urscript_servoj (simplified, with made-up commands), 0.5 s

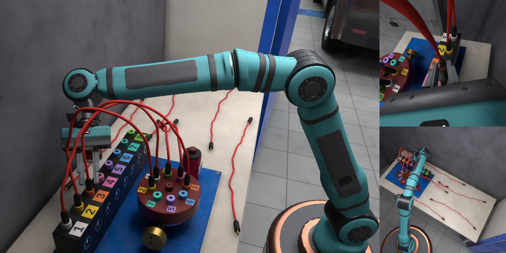R joints -8 26 75 48 90 75, 849 281 147, -24 71 -66, 95 32 0, 21. Base. Camera 599 834 704, 4 -83 -56, -99 -10 7
servoj([-0.1446, 0.4496, 1.3044, 0.8320, 1.5795, 1.3045])
rq_move(207)
set_base([0.000, 0.000, 0.0000])

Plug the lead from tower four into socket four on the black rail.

servoj([-0.0973, 0.4203, 1.2634, 0.6784, 1.6233, 1.3278])
set_base([0.000, 0.000, 0.0003])
